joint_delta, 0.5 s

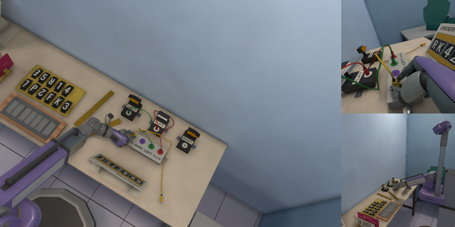R joints 4 64 96 -70 -57 166, 665 -209 53, 69 -34 -64, -42 -91 2, 0, tips 19 37 121, 17 60 122, 7 32 70, -8 28 65, -17 31 57. Torso joints 704. Camera 186 -455 1504, 43 8 -90, 48 -86 15

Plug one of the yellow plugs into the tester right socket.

R501504497505500493500t498517494i503482494m500500500r500501498l501500501
